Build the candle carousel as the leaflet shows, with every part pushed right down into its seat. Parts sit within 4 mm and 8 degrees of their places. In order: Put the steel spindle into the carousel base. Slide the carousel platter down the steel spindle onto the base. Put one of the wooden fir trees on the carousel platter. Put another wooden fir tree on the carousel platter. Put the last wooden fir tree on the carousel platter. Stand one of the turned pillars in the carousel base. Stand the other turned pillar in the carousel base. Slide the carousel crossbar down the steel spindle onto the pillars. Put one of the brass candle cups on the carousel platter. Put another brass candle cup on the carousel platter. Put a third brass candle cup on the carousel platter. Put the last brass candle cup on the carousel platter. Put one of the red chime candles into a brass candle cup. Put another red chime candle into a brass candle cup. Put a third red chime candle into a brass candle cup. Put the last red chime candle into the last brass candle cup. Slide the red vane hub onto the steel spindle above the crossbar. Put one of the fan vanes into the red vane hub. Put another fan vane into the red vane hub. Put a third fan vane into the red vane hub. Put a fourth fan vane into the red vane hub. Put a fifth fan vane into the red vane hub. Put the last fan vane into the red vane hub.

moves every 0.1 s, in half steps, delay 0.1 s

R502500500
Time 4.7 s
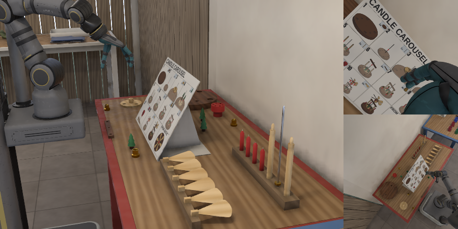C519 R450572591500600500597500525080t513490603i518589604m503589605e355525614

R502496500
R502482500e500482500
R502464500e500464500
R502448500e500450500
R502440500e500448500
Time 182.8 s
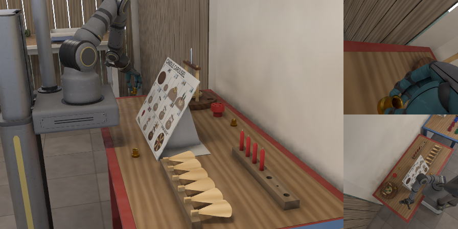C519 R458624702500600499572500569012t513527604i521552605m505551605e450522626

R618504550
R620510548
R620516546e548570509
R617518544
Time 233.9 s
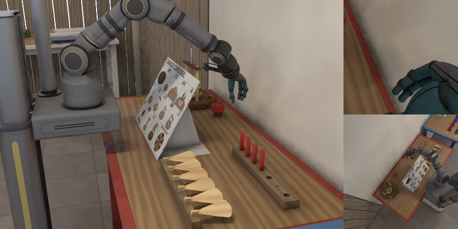C519 R559605587502600501579498562026t513520605i520559605m505559606e472519565

R513492373498536500500
R507496374498534502500
R501506373500532502500
R498514375500530502500
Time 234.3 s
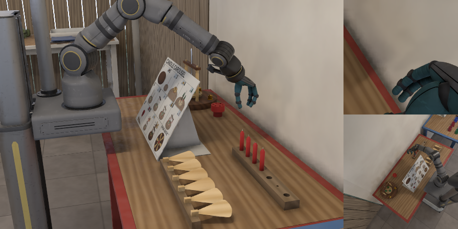C519 R561604564501600500591499542026t513520605i520559605m505559606e471520560

R489526386500526500500e502512469
R481536404500522500500e500512472
R479536436500516500500e499510476
R483532464500510500500
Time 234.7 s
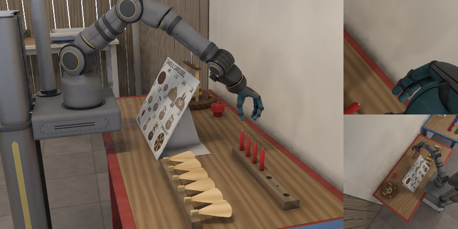C519 R559609543501600501596499527026t513520605i520559605m505559606e471522554

R492518487
R497506496498502500500
hold
hold
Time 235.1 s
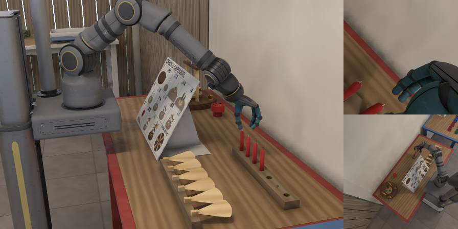C519 R557612541501600501597499524026t513520605i520559605m505559606e471523552

hold
R500500500
hold
R504508501
R508516503
R515530506
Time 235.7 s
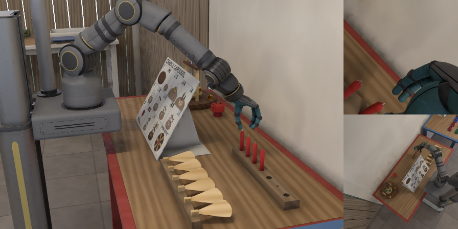C519 R558613540500600500597500524026t513520605i520559605m505559606e471523553

R515540506t500503500i500498500m500496500
R511550505t500504500i500496500
R504552501
R502544500t500504499i500499500m500498499
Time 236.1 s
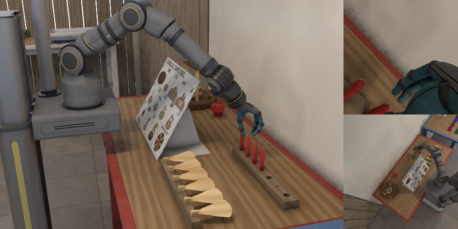C519 R560621541500600500597500524021t513523605i520557605m505556606e475529551

R500532500t500501500i500499500
Rt500503499i500499500m500498499
R500506500t500507498i500496499m500496499
Rt500499500i500499500m500501500
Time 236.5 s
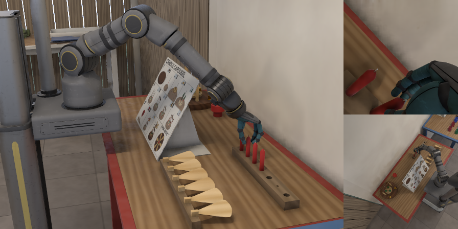C519 R560626541500600500597500524016t513525604i520555605m505554605e476531549

Rt500499501i500499501m500499501
Rt500500502i500497501m500497501
Ri500496500
Rt500505500i500494500m500495500
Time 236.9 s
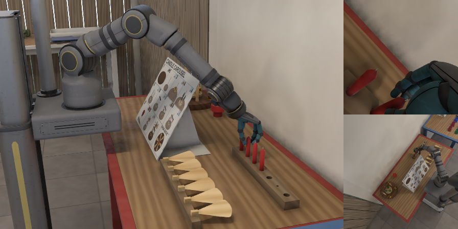C519 R560626541500600500597500524013t513527605i520553606m505551606e476531549

Rt500506500i500494500m500495500
Rt500502500i500499500m500495500
Rt500505499i500497499m500498499
Rt501511496i499496498m500497498
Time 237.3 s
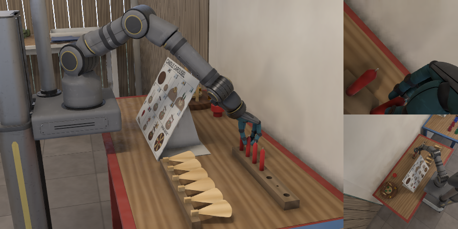C519 R560626541500600500597500524008t513528606i520549606m505547606e476531549

Rt501515495i499494498m500496497
Rt501511496i499495498
Ri499494498
hold
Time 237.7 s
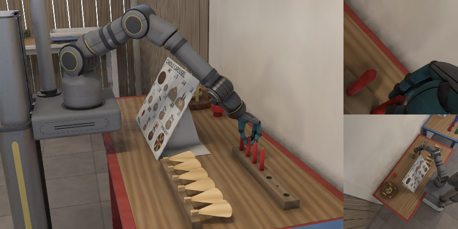C519 R560626541500600500597500524006t513530605i520549606m505548605e476531549

hold
R500486500
R500470500
R500448500
R499428504
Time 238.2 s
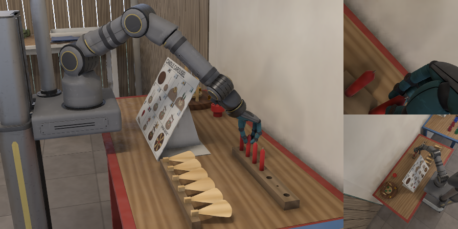C519 R560623541501600500597500524006t513530605i520549606m505548605e475529551

R496406513
R492392527500502500500
R485392550500504502500
R479402571500506502500t501512496i498493497
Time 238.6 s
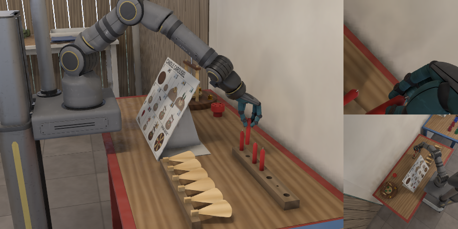C519 R559606544501600500597499523006t513530605i520549606m505548605e469518558

R474420590500506502500t501513495m500495497
R467436603500508500500t501514495i498492497m500494497
R464448610500508500500
R460452612500508500500
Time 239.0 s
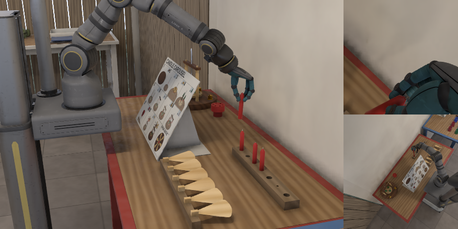C519 R553592561501600500598499519006t513530604i520549605m505548605e459508569

R460456612500508502500
R459462614500508502500
R459468616500510502500
R457476619500510500500t501511497i499493498m499495498
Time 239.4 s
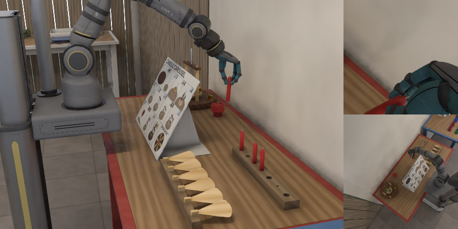C519 R546584582501600500599499514006t513530604i520549605m506548605e449502579

R457484619500510500500t501510497i499494498
R458492621500510500500t501511496i499493497
R460500622500510502500t501513495i498492497m500495497
R460506622500510502500m500494497
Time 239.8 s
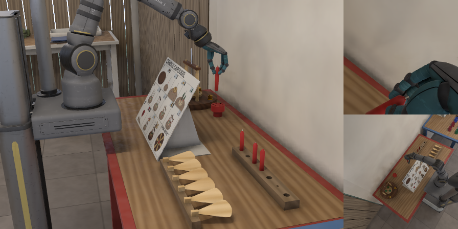C519 R538581604501600500600499508005t513530605i520549605m505547605e442501586

R462512622500510500500e478512561
R461514620500510500500
R462516622502510500500
R461520620502510500500
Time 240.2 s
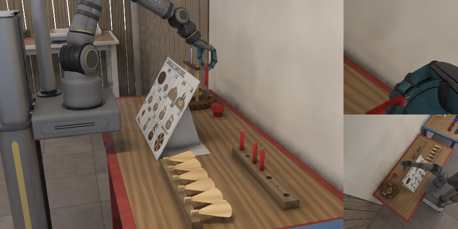C519 R530584626500600499600500501005t513530604i520549605m505547605e438504598

R461526620500510500500
R463528618500510500500
R463532618500508500500
R463536616502508500500
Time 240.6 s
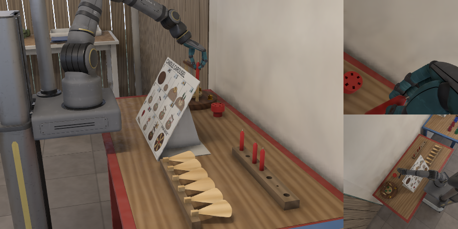C519 R523588649500600500600500495005t513530604i520550605m505547605e436511611

R465542614502508500500
R464548612502508500500
R468556607500506500500
R469564601500506500500
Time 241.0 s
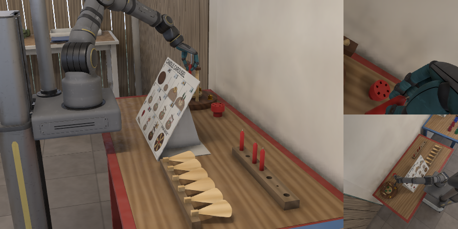C519 R516596670500600500599500489005t513530604i520550605m505547605e435522623

R475574584500506500500
R480576565502506500500
R489564538
R494546517
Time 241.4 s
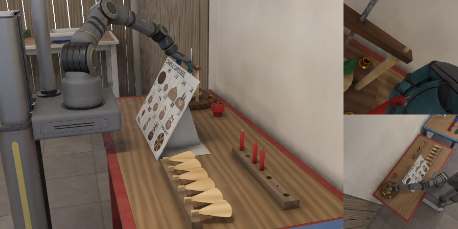C519 R511609685500600499599500486005t513530604i520550605m505547605e437536631

R499524504
R500510500
hold
hold
